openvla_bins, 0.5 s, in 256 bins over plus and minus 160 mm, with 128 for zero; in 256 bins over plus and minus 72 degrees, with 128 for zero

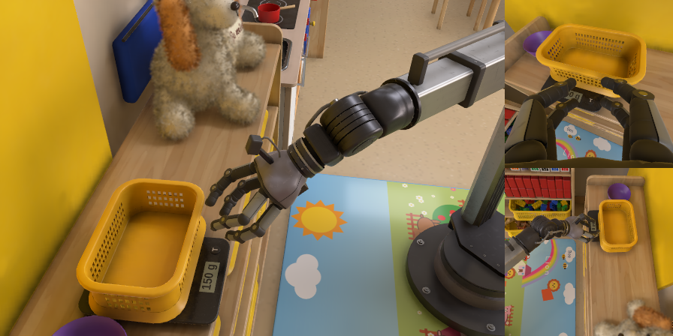R -47 78 759, -78 57 26, -22 -63 74, 36, tips 18 -26 147, 18 26 147, -18 26 147, -18 -26 147. Camera 1397, 0 -76 -65

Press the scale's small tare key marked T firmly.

129 131 131 128 134 129 67 128 131 128 128 128 129 128 127 129 128 128 128
